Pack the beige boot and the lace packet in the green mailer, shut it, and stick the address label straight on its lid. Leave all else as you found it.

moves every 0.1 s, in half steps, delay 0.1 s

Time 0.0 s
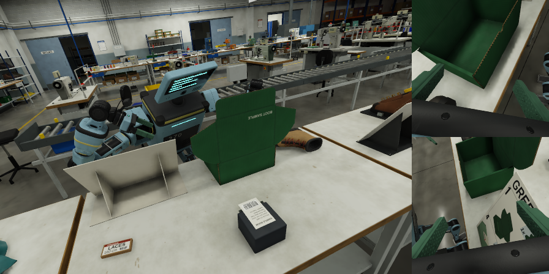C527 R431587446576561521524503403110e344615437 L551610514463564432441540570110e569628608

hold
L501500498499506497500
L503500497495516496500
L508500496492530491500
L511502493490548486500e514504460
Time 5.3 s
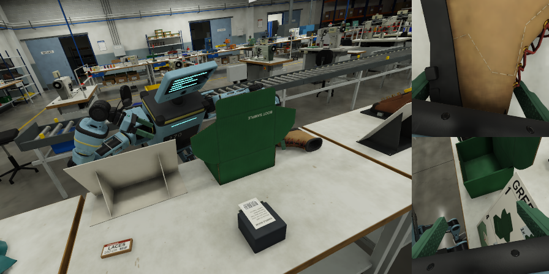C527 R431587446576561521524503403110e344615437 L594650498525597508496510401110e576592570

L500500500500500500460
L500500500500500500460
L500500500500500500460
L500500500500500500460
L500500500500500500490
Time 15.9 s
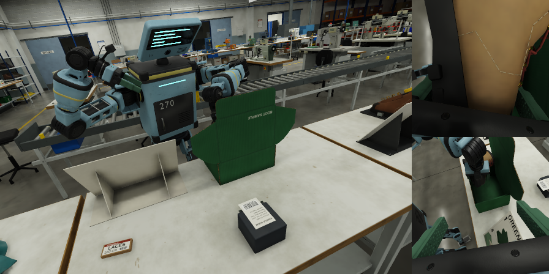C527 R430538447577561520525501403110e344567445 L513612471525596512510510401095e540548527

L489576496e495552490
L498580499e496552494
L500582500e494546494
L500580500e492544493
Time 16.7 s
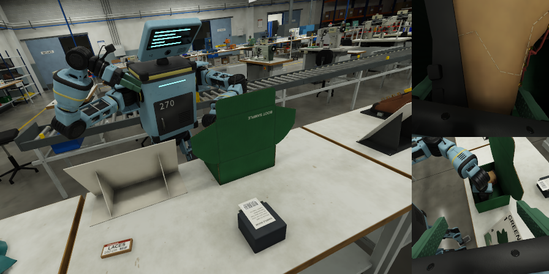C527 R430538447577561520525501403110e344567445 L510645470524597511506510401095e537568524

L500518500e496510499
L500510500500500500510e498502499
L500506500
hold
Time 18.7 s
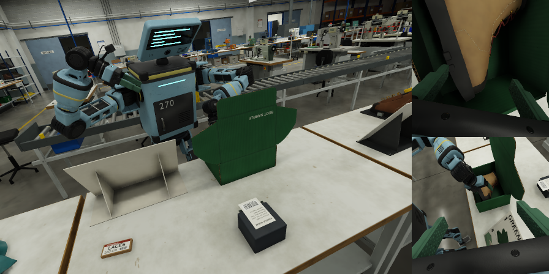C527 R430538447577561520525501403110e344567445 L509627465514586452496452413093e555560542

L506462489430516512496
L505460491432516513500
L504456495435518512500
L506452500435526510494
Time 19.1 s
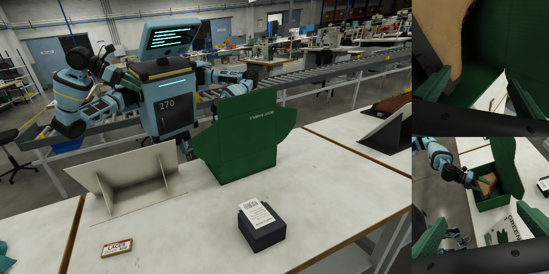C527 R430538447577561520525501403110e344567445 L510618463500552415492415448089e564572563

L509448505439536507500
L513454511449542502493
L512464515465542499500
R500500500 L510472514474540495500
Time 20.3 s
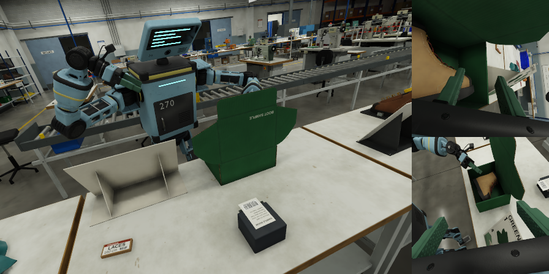C527 R430538447577561520525501403110e344567445 L533610472456552427425434498041e569569587

L589536507526494431497
L588530502526486435500
L587526498523478440500
L578526493517474451500
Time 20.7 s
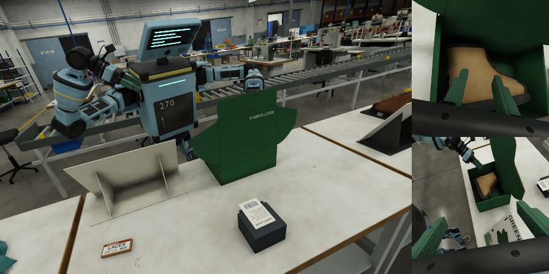C527 R430538447577561520525501403110e344567445 L553617473495579438405478480038e569559581

L563526490513478462496
L544532483509484473500
L525538477505492487500
L515540475
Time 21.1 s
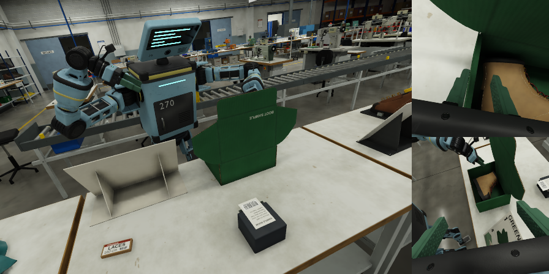C527 R430538447577561520525501403110e344567445 L564624470519581445406500467034e568560573

L508536475501500498500
L504528482
L501518490500500500466
L500508494
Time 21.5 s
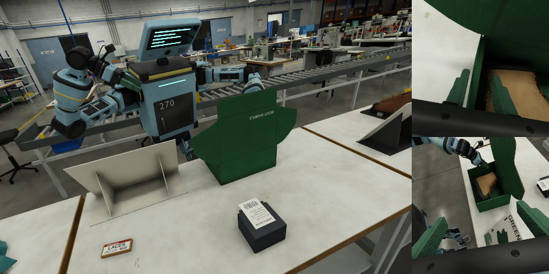C527 R430538447577561520525501403110e344567445 L565630466520582446406500467030e566563568

hold
hold
hold
hold
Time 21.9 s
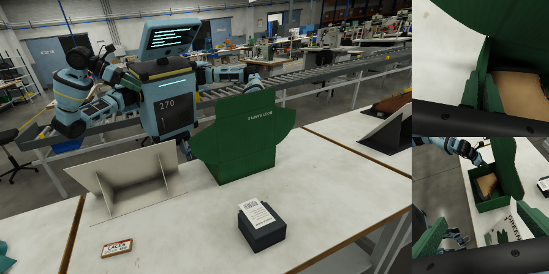C527 R430538447577561520525501403110e344567445 L565630465520582446406501467009e566563568

L500500500
L509500499
L522500497
L544500494e501492498
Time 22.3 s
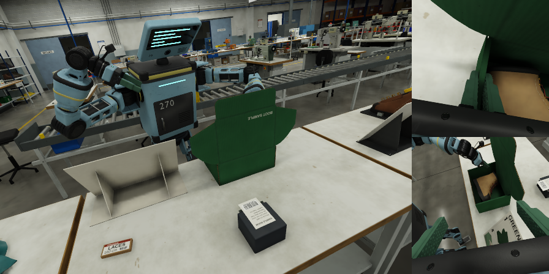C527 R430538447577561520525501403110e344567445 L567630465519582445405500467009e566563568

L562500492
L573500491
L577500492
L575500490
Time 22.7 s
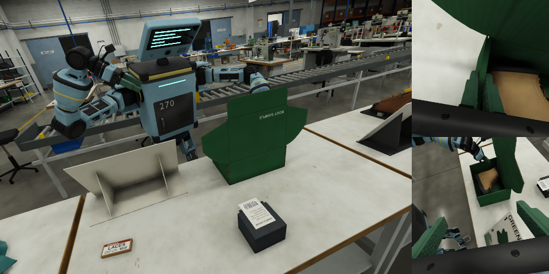C527 R430538447577561520525501403110e344567445 L582630463519582445405500468009e566563567

L573500489
L574500487
L576500488
L572500488
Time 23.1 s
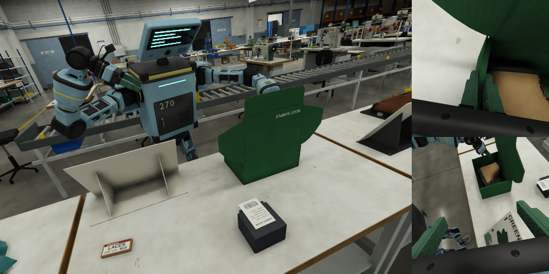C527 R430538447577561520525501403110e344567445 L598630461518582445405500468009e565566562

L566500491
L549500493
L531500496501498498523
L518500498
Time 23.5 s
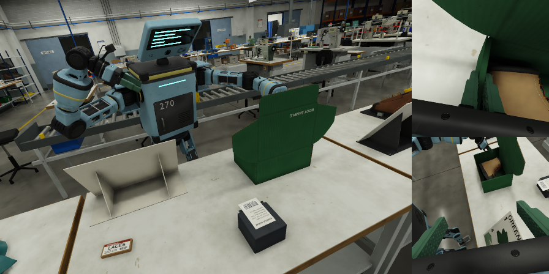C527 R430538447577561520525501403110e344567445 L609630460519582446405500467012e562569556

hold
hold
hold
L497490508
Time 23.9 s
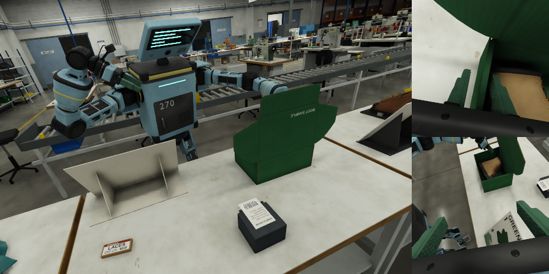C527 R430538447577561520525501403110e344567445 L610630460520582446406501467032e561569555

L495476515
L493454527
L488436534
L488418536
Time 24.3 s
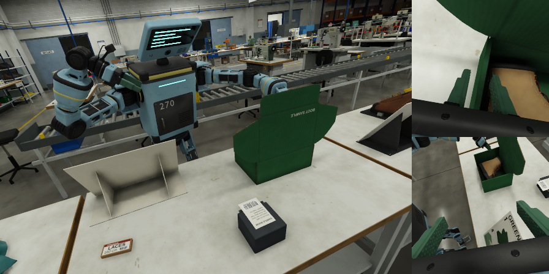C527 R430538447577561520525501403110e344567445 L608620465520582446406501467032e565563564

L489414532
L492432523e506462532
L495458515
L498480506
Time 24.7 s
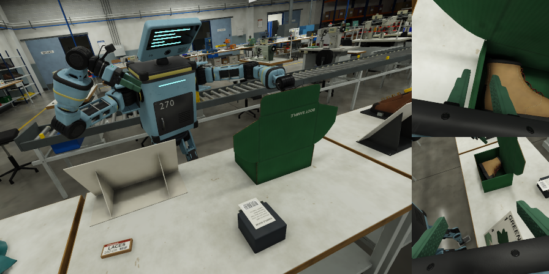C527 R430538447577561520525501403110e344567445 L606605471520581445406501467032e567555572

L497496501
hold
L500498500
hold
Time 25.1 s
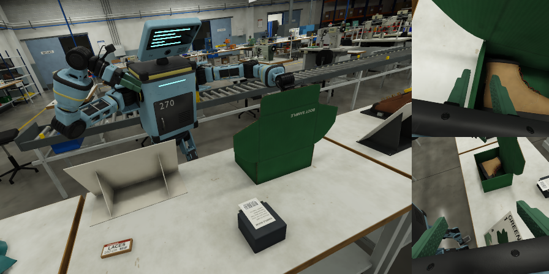C527 R430538447577561520525501403110e344567445 L606605471519582446406500467032e567555572

B499498501
B499495502
B498491503
B497487504
B495484506
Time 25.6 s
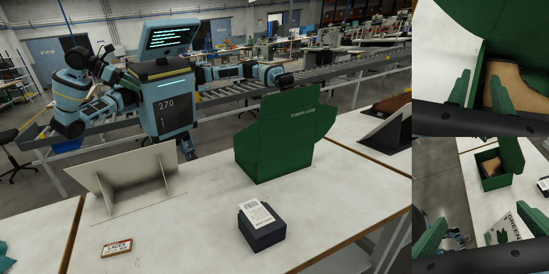C527 R429538446577561521525501403110e342567443 L604605471520582446406500466032e564555572

B495481508
B494478509
B493475509
B493472510
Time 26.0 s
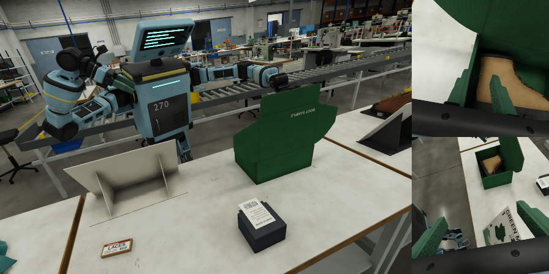C527 R422538443576561523528501404110e335567437 L597605473521582446407500464032e554555573

B492469511
B491468512
B491466513
B491465514
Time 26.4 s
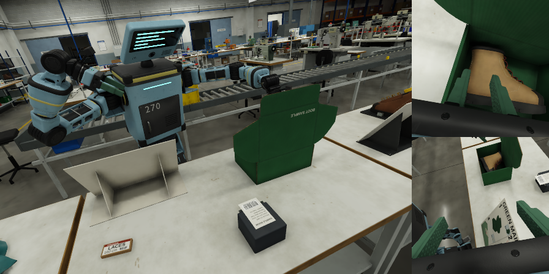C527 R413538438575561526531501405110e326567429 L586605474523582447408500461032e539555572

B491463514
B490463514
B490462514
B490462514
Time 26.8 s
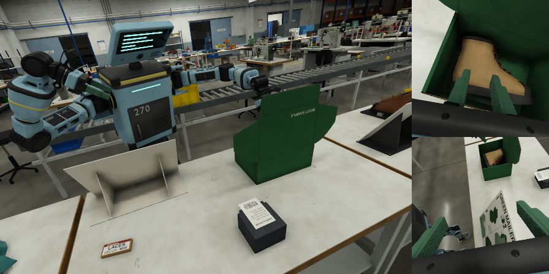C527 R402538431574561529535501406110e315567419 L574605475525582448410500457032e522555571

B490462514
B491463514
B491464514
B491466513
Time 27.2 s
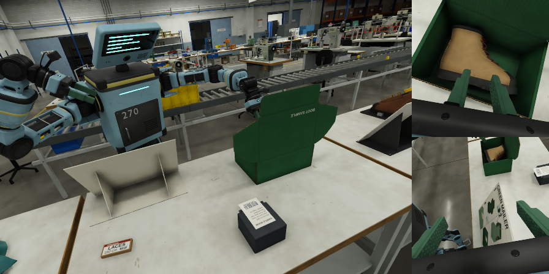C527 R391538424573561532539501408110e306567408 L561605475528582449412500453032e506555569

B491467512
B492469512
B493472511
B493474510
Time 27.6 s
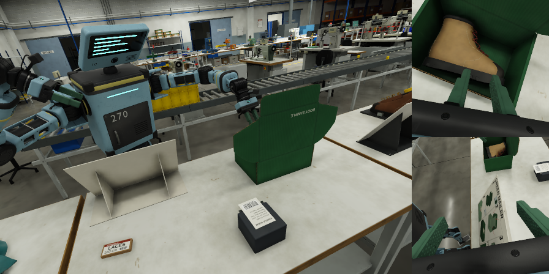C527 R382538418571561535543501410110e298567398 L550605475530582450414500449032e492555567

B494477509
B495480508
L502500501 B495483506
B496486505
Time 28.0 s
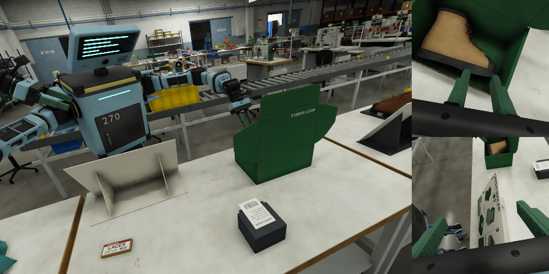C527 R376538413571561537545501411110e293567392 L542605475531582451415500447032e482555566

B497490504
B498494502
hold
hold
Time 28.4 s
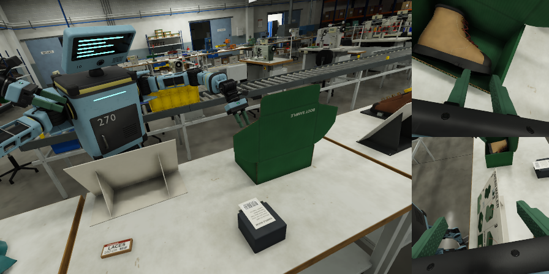C527 R374538411570561537546501411110e291567390 L539605475531582452416500446032e479555565

R505514491501506504460 L494494500501494509500
R505532479499514510500 L480486495502486518500
R507556460498526518500 L463474490504476533500
R510578444498538525500 L451464488505468546500
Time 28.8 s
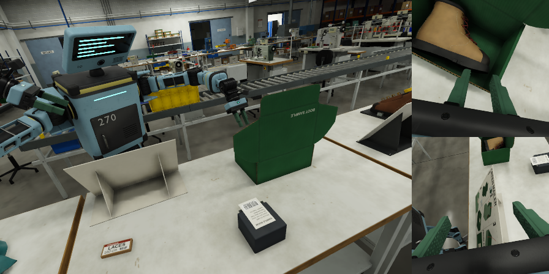C527 R375543408569565531539503408084e288567391 L537603474526585454420492440032e479553562

R513592437499542529500 L446458486507462553500
R512598432498546531500 L442456484508460556500
R511600432497548533500 L440454484508460558500
R510600434498546531500 L441454482508460558500
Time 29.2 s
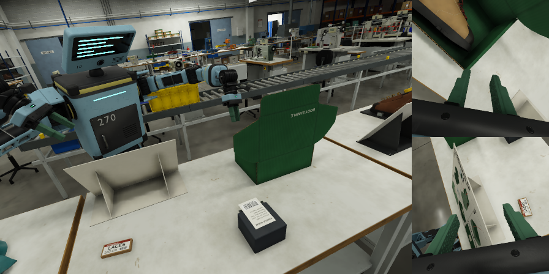C527 R378564394559580509506507400070e286569392 L524593471501592462450467420032e478548552

R512596434497540528500 L441454482506460557500
R514596435496534524500 L439452481506460557500
R514596439497524514500 L441450482508460558500
R517598443498512506500 L441448480508460558500
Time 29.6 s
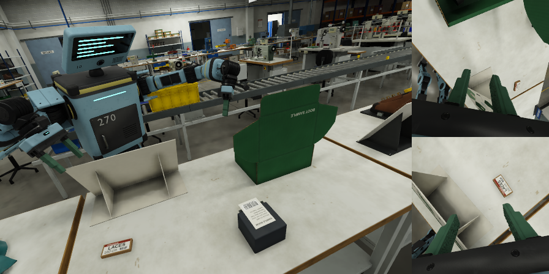C527 R380586380542590493477503403070e290574391 L511583467472588461494458410032e476546545

R519596443498496495500 L442448478506460557500
R522594446497482484500 L442448478506460557500
R524594449496470475500 L441448480508460558500
R525592451496462469504 L444448479507460555500
